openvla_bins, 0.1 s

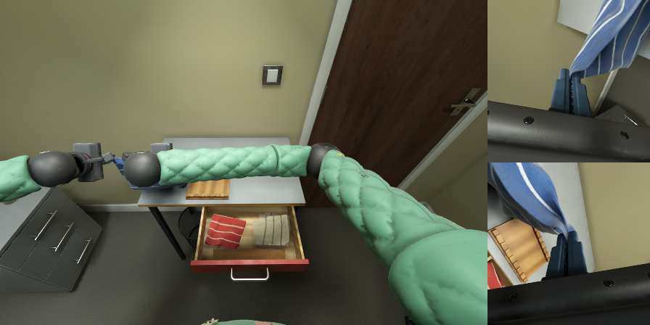R -240 -15 687, 0 -15 99, 0 -99 -15, 2. L -456 -16 685, 0 -15 99, -1 99 15, 2. Base. Head 0 46. Camera 1516, 1 -69 -72

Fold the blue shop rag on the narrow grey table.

133 118 123 121 128 128 1 130 117 124 122 128 128 0 128 128 128 128 128
